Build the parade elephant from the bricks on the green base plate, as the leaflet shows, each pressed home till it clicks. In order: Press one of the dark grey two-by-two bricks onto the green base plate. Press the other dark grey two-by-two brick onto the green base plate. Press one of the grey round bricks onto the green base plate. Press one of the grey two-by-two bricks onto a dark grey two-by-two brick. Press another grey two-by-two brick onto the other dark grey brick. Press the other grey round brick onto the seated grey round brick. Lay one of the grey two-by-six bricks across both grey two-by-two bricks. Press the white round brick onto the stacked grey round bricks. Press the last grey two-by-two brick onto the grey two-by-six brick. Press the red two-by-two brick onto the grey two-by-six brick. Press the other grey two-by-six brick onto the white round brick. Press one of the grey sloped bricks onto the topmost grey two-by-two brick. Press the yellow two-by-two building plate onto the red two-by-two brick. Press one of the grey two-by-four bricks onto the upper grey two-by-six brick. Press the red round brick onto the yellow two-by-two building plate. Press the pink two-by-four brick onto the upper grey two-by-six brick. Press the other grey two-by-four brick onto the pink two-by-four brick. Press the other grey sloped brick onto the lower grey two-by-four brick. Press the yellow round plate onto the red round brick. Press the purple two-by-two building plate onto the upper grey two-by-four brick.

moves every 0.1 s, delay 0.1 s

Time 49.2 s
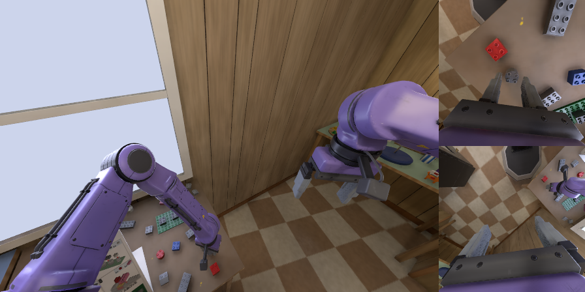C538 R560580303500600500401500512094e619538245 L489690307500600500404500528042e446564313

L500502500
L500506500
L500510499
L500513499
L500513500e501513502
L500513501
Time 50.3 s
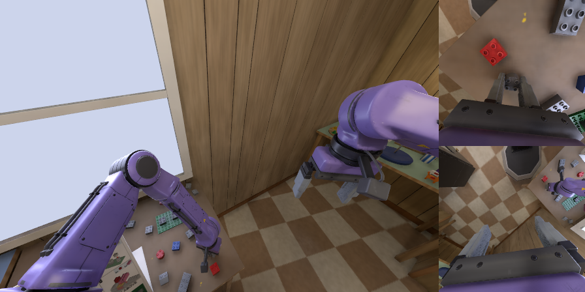C538 R560579303500600500401500512094e619538245 L489697307500600499404500529030e447570313

hold
L498495502
L495482506500501500500
L488474516500505500500
L476475534500513500500e464482498
L465484550500522500500e451496499
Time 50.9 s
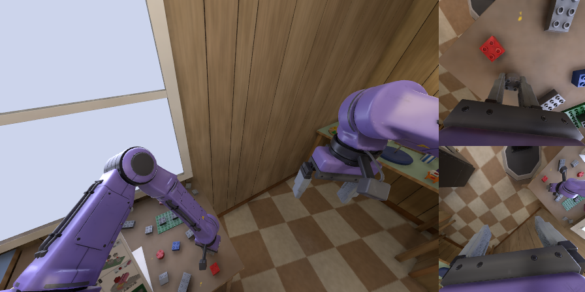C538 R560579303500600500401500512094e619538245 L487691310500600500405500532030e442564313

L457492561500530500500e443507498
L454497565500534500500e445515496
L453499565500537500500e451520494
L454499564500536500500e459522493
L456501561501532500500e467523493
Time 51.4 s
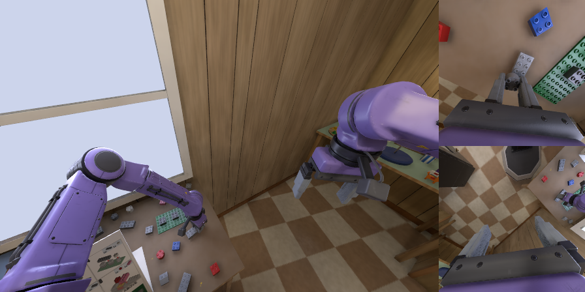C538 R560580303500600500401500512094e620538244 L470689335500600499428501570030e420570311

L461505554501526500500e478524495
L470512541501518500500e489525498
L481515526
L491511513501505500500
L497505505
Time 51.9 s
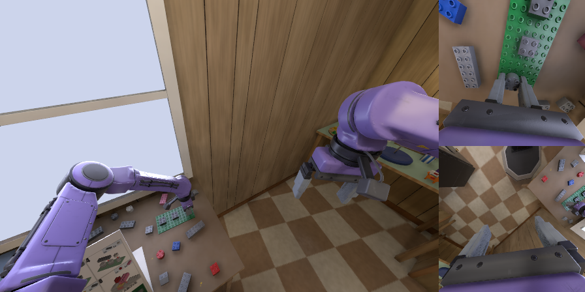C538 R560580303500600500401500512094e620538244 L456692353500600499452501587030e415579310

hold
hold
hold
L497502500500501500500
L495503501
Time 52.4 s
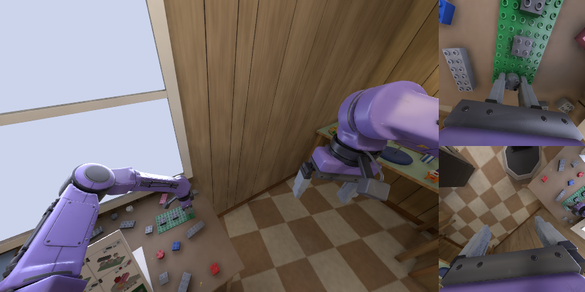C538 R560580303500600500401500512094e619538245 L455693354500600500453500588030e415579310

L495504501
L497504501500501500500
L499504500
L500505500
L501505500
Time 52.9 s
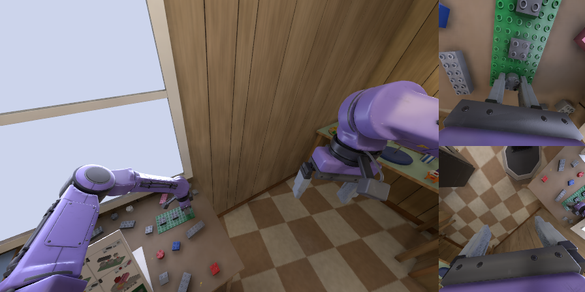C538 R560580303500600500401500512094e619538245 L454695354500600500454500589030e414581310

L500505500
L500507500
L500508500
L500510500
L500509500
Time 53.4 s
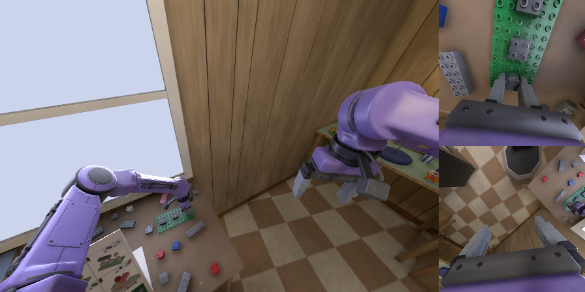C538 R560580303500600500401500512094e619538245 L454696355500600500454500589030e415582311

L500509500
L500509500500500500500
hold
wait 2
L500505500
L500502500
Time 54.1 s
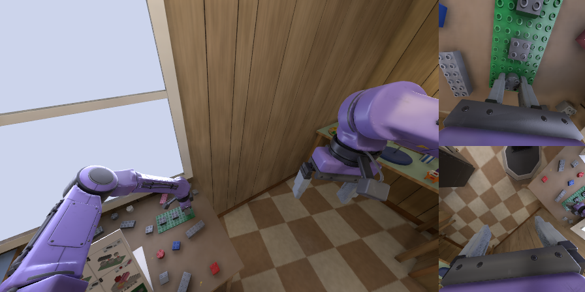C537 R560580303500600500401500512094e619538245 L454696355500600500454500589030e415582311

L500501500
L500501500500500500510
L500501500500500500508
hold
hold
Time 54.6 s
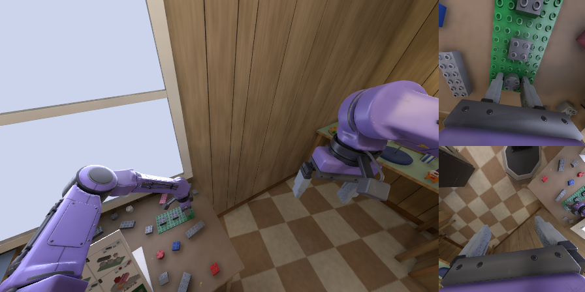C538 R560580303500600500401500512094e619538245 L454696355500600500454500589038e415581310

L500498499
L498488499
L494477496
L477477487500502500500e472480488
L460485476500504500500e458485480
L446494469499506500500e452489474
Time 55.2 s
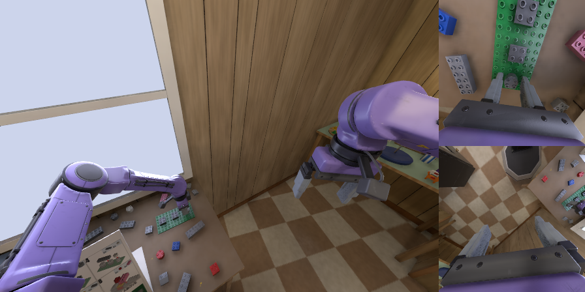C538 R560580303500600500401500512094e619538244 L448689351500600501456499590038e407575307

L441498466499507500500e451490469
L440500465499508500500e452494465
L441500465499508500500e453497461
L444501466499508500500e456499458
L449501469500506500505e462501459
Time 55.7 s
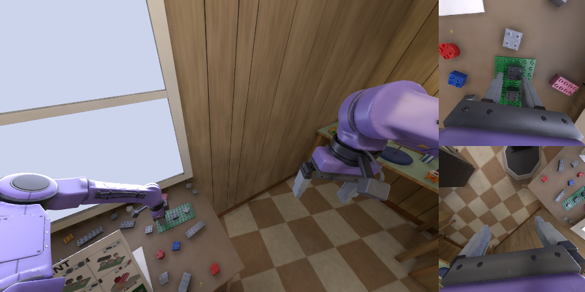C538 R560580303500600500401500512094e619538245 L424689337500600500466500594038e387573292

L459504475500505500500e472504467
L470506482e481505476
L483505490
hold
L498501499
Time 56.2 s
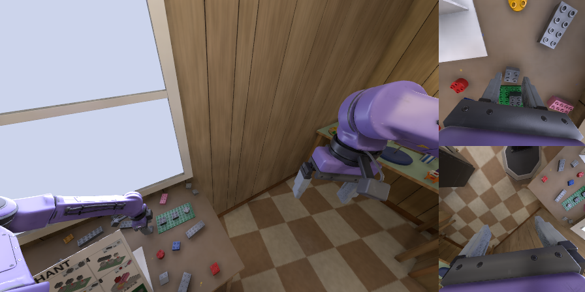C538 R560580303500600500401500512094e620538245 L412690330501600500470500595043e379574282

hold
hold
hold
hold
hold
L501505500
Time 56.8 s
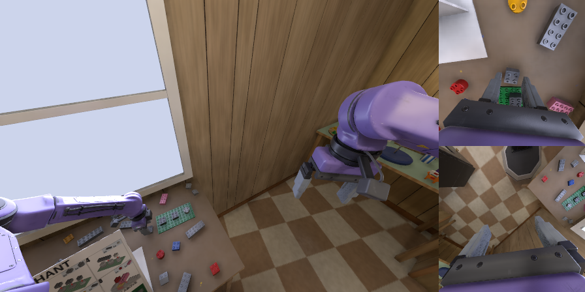C538 R560580303500600500401500512094e619538245 L412690330500600500470500595043e379574282

L501510500500501501500
L501514500
L501514500
L500514500
L500513500
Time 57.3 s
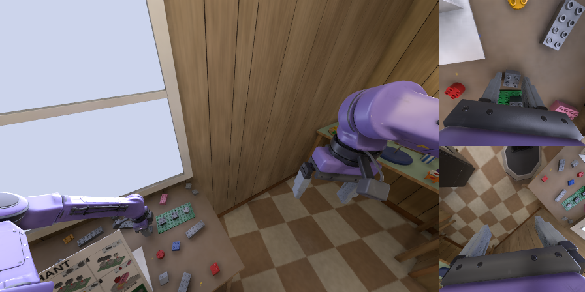C538 R560580303500600500401500512094e619538244 L412695330499600500471500596043e382576286

L500510500
hold
hold
hold
L500500499500500500477
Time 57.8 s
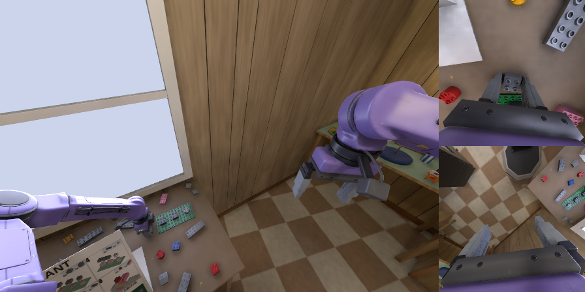C538 R560580303500600500401500512094e619538245 L412698330499600500471500596043e383577287

hold
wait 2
L501497501
L502482502
L507468505500498500500e490489486
L521466516500492500500e501487500
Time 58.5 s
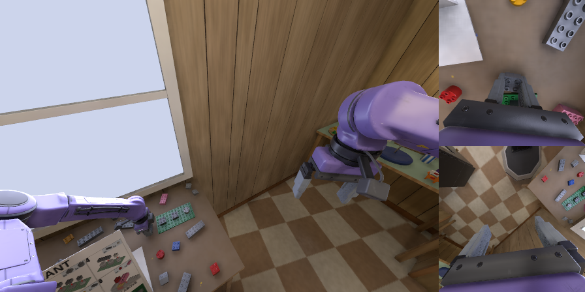C538 R560580303500600500401500512094e619538244 L412695330499600500470500596030e382575285

L535475525500486500500
L539490528499486500500
L533501523499489500500
L520505514
L510503507501497499500
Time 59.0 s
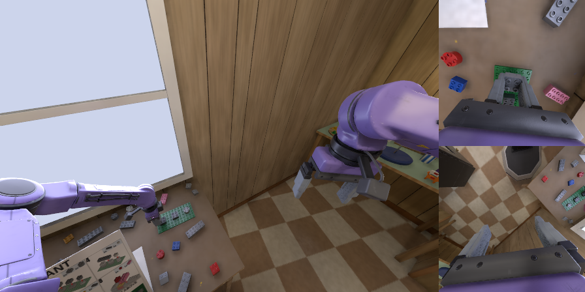C538 R560580303500600500401500512094e619538244 L424688339499600499456501590030e390572294

hold
hold
hold
L500500500
L500501500
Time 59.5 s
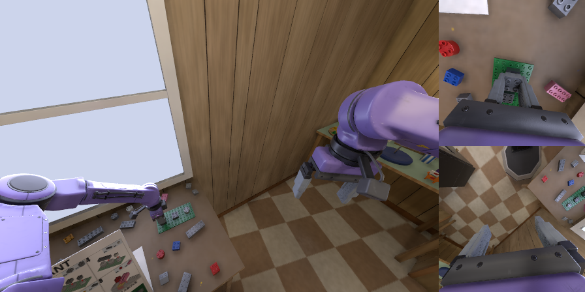C538 R560580303500600500401500512094e619538245 L426689340500600500454500589030e390573295

L499504500
L499506499
L500506500
L501506500
L501505500
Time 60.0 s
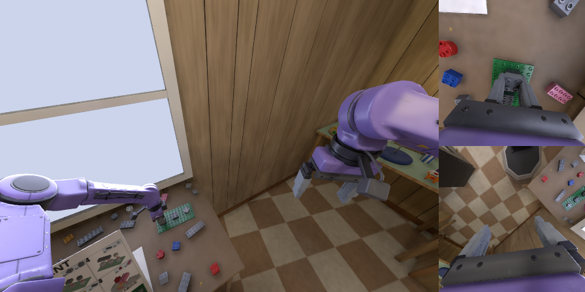C538 R560580303500600500401500512094e619538245 L426691340500600500454500589030e391574296

L500505500
L500507500
L500508500
L500509500
L500508500
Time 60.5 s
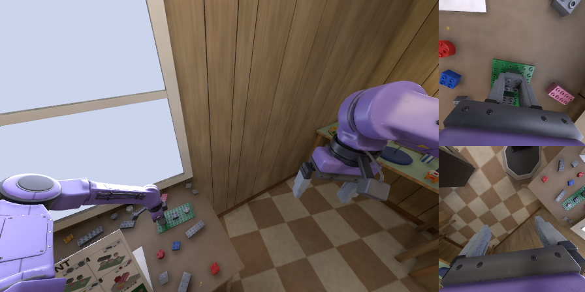C538 R560580303500600500401500512094e619538245 L426692340500600500454500589030e392574297

hold
hold
hold
L500505499
L500501499500500500500
hold
